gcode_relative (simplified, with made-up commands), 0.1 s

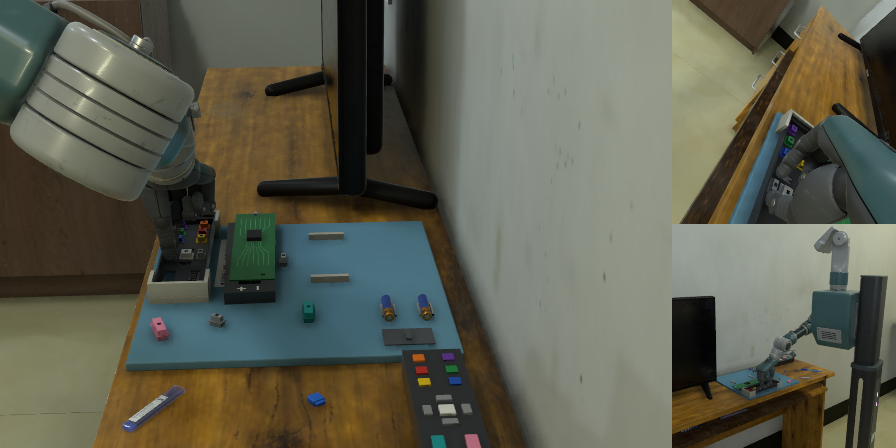R 382 29 38, 3 5 -100, 27 96 5, 5, tips 15 32 124, 15 62 125, 7 44 69, -10 41 61, -22 40 56. Base. Camera 253 -1047 516, 27 88 -39, 95 -30 -1

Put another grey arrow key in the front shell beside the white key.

G91 G1 X-0.2 Y-0.1 Z0.9 A0.0 B0.0 C0.0 S8.6
M100 (thumb) -0.1 -1.1 0.0
